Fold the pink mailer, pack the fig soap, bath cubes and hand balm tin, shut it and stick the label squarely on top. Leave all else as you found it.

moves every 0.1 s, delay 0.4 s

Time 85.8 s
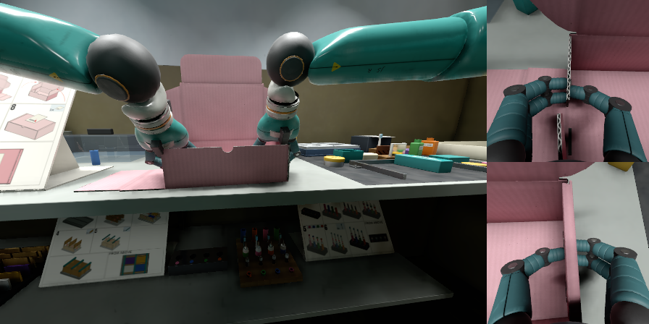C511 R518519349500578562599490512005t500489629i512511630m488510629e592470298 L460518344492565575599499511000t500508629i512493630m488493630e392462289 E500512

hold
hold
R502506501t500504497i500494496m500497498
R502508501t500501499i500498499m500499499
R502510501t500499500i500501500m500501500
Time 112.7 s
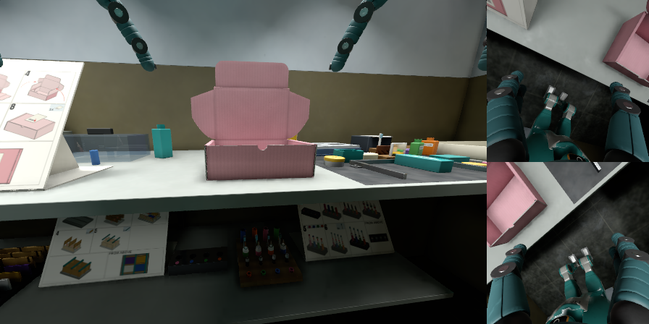C511 R549476300500597526587513452126t500425645i512574647m488574646e620441271 L450475300500597526587487548126t500575646i512426647m488426647e379439270 E500512

B502489501
B503486502
B503484502
B504482502
B504480503
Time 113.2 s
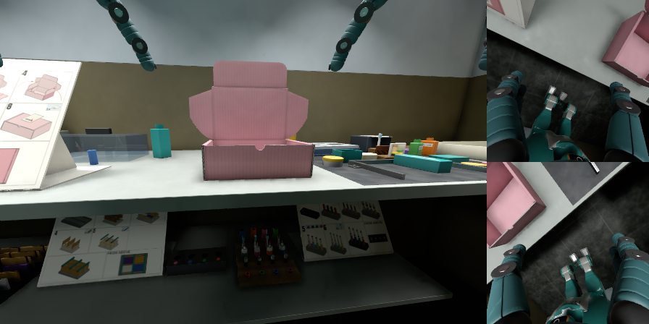C511 R549476300500597526587513452126t500425645i512574646m488574647e621441271 L450475300500597526587487548126t500575646i512426647m488426647e380439270 E500512

B504477503
B505475503
B506474503
B506472504
B506470504
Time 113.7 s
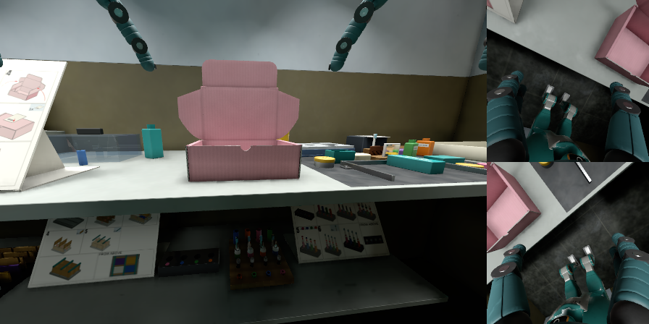C511 R549476300500597526587513452126t500425645i512574646m488574647e621441271 L450475300500597526587487548126t500575646i512426647m488426647e381439270 E500512

B506468504
B507467504
B507465504
B507464504
B507463504
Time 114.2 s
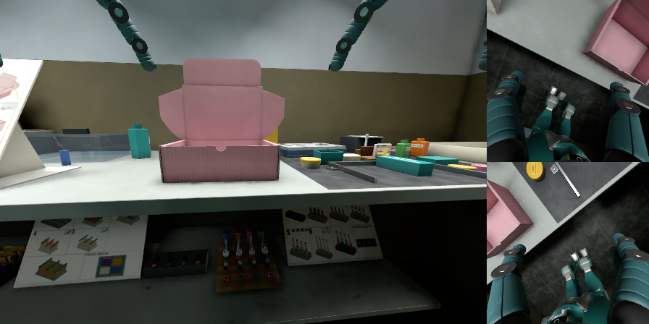C511 R549476300500597526587513452126t500425645i512574646m488574647e622441272 L450475300500597526587487548126t500575646i512426647m488426647e381439270 E500512

B508463505
B508462505
B508461505
B508460505
B508460505
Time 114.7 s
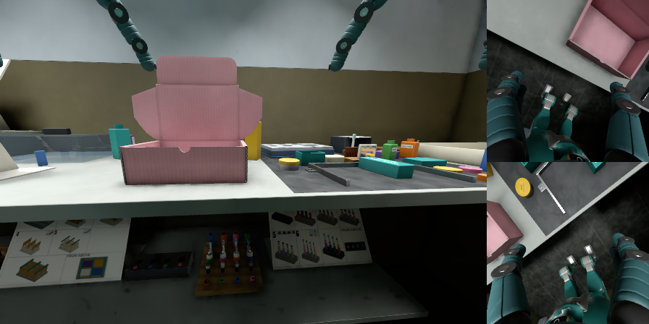C511 R549476300500597526587513452126t500425645i512574646m488574647e622441272 L450475300500597526587487548126t500575646i512426647m488426647e381439270 E500512

B508460505
B508460505
B508460505
B508460505
B508461505
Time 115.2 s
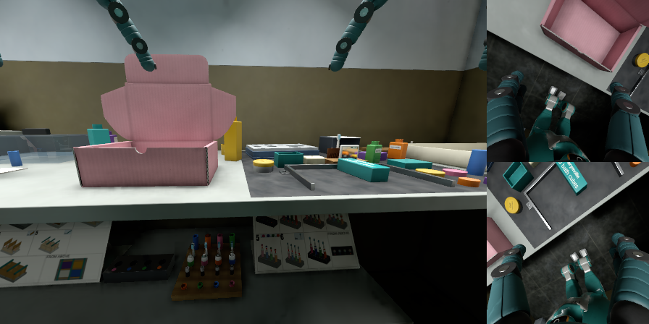C511 R549476300500597526587513452126t500425645i512574646m488574647e622441272 L450475300500597526587487548126t500575646i512426647m488426647e381439270 E500512

B508462504
B508463504
B508464505
B507465505
B507466504
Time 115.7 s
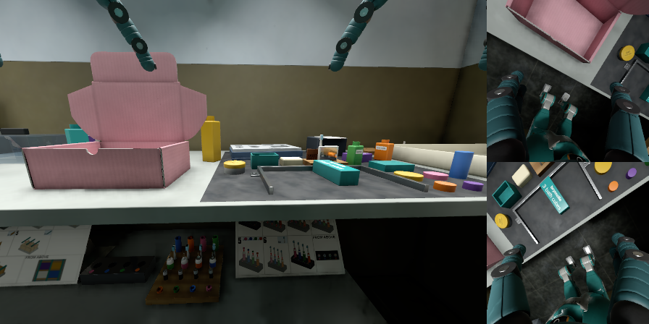C511 R549476300500597526587513452126t500425645i512574646m488574647e622441272 L450475300500597526587487548126t500575646i512426647m488426647e381439270 E500512

B506467504
B506468504
B506470503
B506472503
B505474503
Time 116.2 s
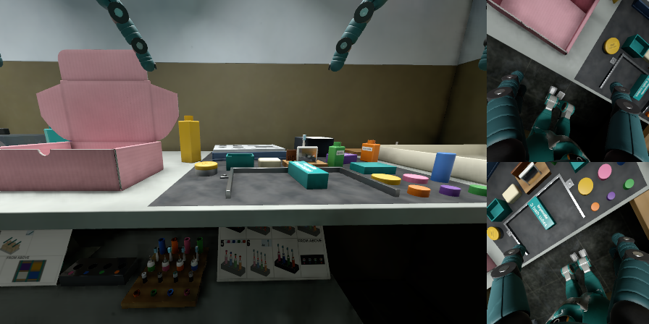C511 R549476300500597526587513452126t500425645i512574646m488574647e622441272 L450475300500597526587487548126t500575646i512426647m488426647e381439270 E500512

B505477503
B505479503
B504480503
B503482502
B503485502
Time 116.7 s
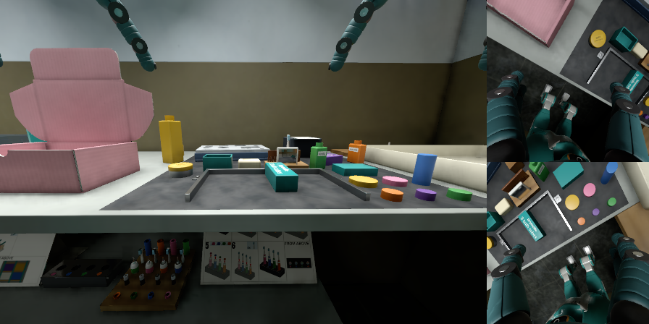C511 R549476300500597526587513452126t500425645i512574646m488574647e621441271 L450475300500597526587487548126t500575646i512426647m488426647e380439270 E500512

B503487501
B502490501
B501492501
B501495501
hold
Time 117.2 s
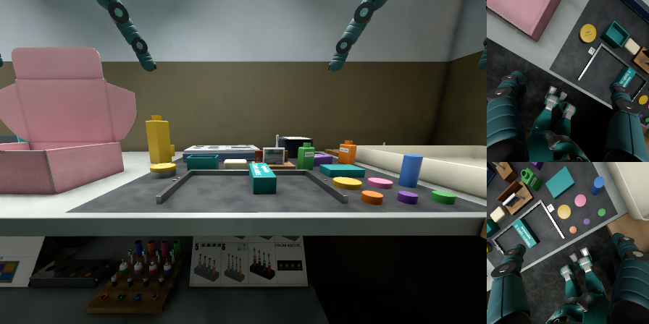C511 R549476300500597526587513452126t500425645i512574646m488574647e620441271 L450475300500597526587487548126t500575646i512426647m488426647e380439270 E500512

hold
hold
hold
hold
hold
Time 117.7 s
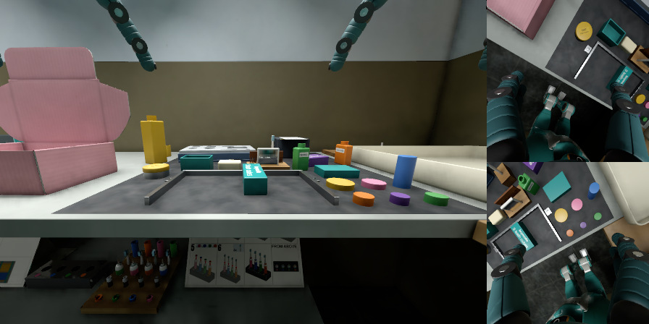C511 R549476300500597526587513452126t500425645i512574646m488574647e620441271 L450475300500597526587487548126t500575646i512426647m488426647e379439270 E500512

hold
R501504517498505501500t500505500i500495500m500496500 L513504505500504501500t500495500i500504500m500504500
R502508535497510501500t500513500i500488500m500488500 L527507511500509502500t500488500i500512500m500512500
R504512551495513501500t500513500i500488500m500488500 L539511518500512504500
R504513559494516502500t500510500i500489500m500489500 L545513520500514504500t500491499i500510499m500510499
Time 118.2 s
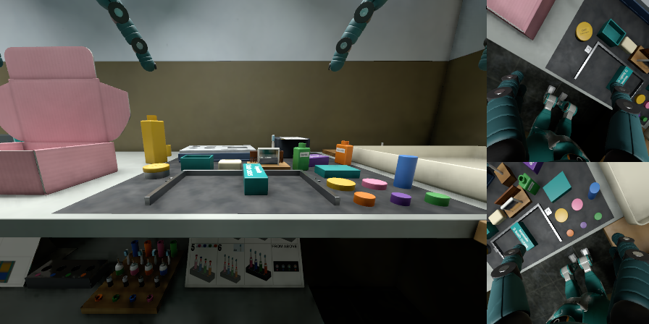C511 R549476300500597526587513452126t500425645i512574646m488574647e620441271 L450475300500597526587487548126t500575646i512426647m488426647e379439270 E500512

R504514563494518502500t500507500i500489500m500489500 L548514520500516504500t500493499i500510499m500510499e543504536
R504514565495518502500t500505500i500488500m500489500e474507526 L550514521501516504500t500494500i500511500m500511500
R504514566495518502500t500505500i500496500m500490500 L549513521501516504500t500494500i500512500m500512500
R504514565495518502500t500506500i500495500m500496500 L547513519501515504500t500494500i500513500m500512500
R503513558495516502500t500507500m500497500e463499523 L537510516501512503500t500493500i500505500m500505500
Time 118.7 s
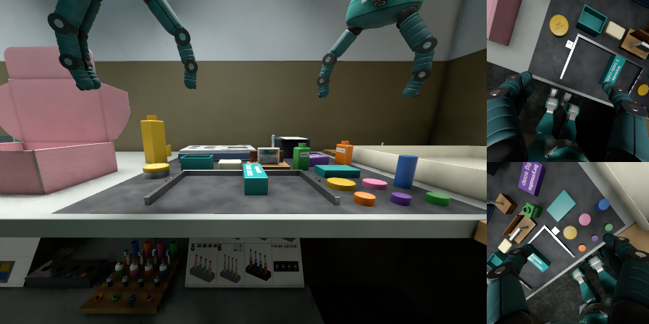C511 R551482326502599516571509430100t500441646i512557647m488558647e612447283 L470481308500597525596493527102t500561646i512442647m488442647e398441288 E500512

R503511551496514502500t500502501i500494500m500496500e461496521 L527507512501509502500t500492500i500505500m500505500
R503507545498512501500t500501500i500498500m500498500 L519505507500507501500t500491500i500503500m500503500
R502508538498510501500i500499500 L510503504t500501500i500501500m500501500
R502507533499509501500t500500499i500501500 Lt500502500i500501500m500501500
R501504521500506500500t500504500i500498500m500497500 Lt500497500i500501500m500501500
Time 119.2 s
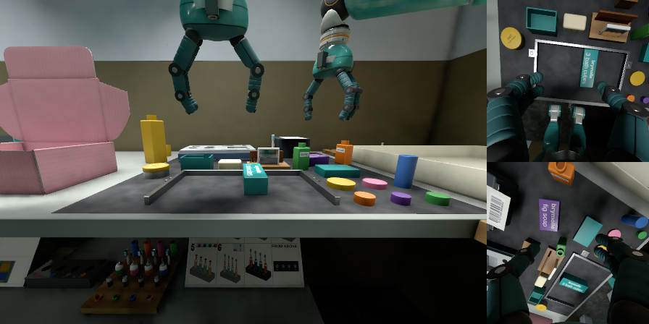C511 R553489359501600503546502411083t500449646i512548647m488548647e592448296 L492487318499597526600500503079t500551646i512455647m488455647e419444299 E500512

Rt500502500i500501500m500501500
R500499502t500502500 Lt500494500
Lt500497500i500503500m500503500
R500500501500500500500 Lt500500499i500501500m500501500
Lt500499500
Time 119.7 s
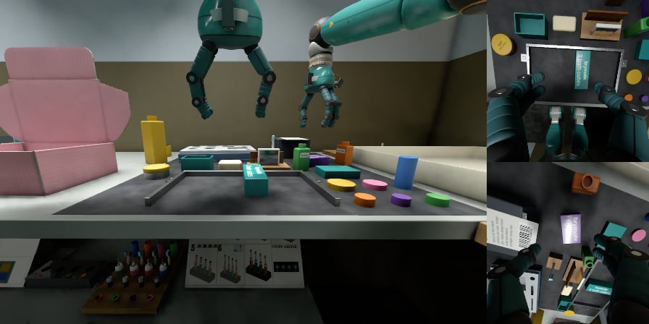C511 R553493372500600500534500406079t500450646i512547647m488546647e575449302 L495488319500597525600500500072t500546646i512457647m488457647e422444300 E500512

Lt500499500
hold
hold
R500499500
hold
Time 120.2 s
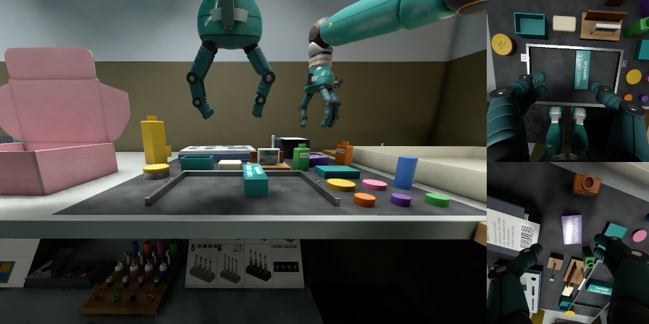C511 R553492373500600500534500406080t500451646i512548647m488548647e574449302 L495488319500597526600500500067t500543646i512459647m488458647e422444300 E500512

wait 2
R500511496504500500500t500504500i500495500m500496500
R499521491507500500500
R500526489508500500500t500504500m500496500
R499531493506500501500t500503500i500497500m500496500
R499537498
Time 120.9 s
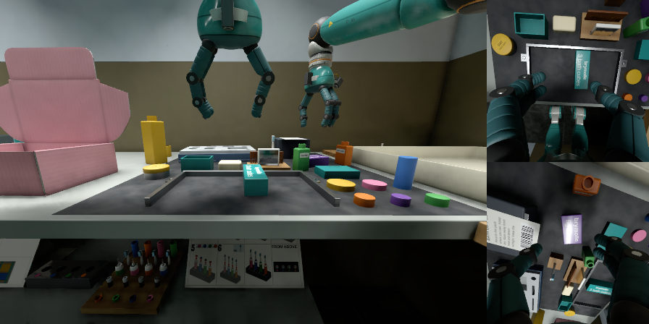C511 R553494372500600502534502406079t500452646i512547647m488547647e578450302 L495488319500597526600500500067t500543646i512459647m488458647e422444300 E500512

R499534501i500496500m500497500
R500527502t500501500i500499500m500499500
R500522501
R500521500i500501500
R500514499
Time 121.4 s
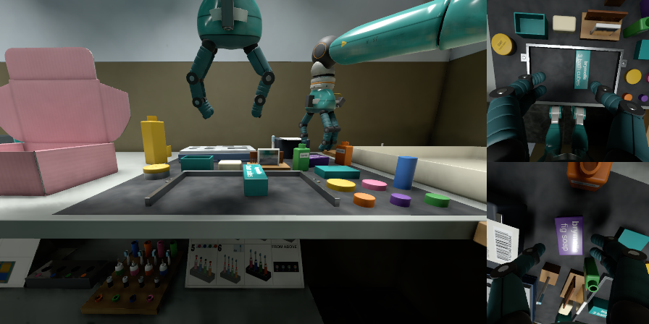C511 R553511369500599511534510407069t500456646i512542647m488542647e590459299 L495488319500597526600500500067t500543646i512459647m488458647e421444300 E500512

hold
hold
Rt500502500i500498500m500498500
Rt500505500i500495500m500495500
hold
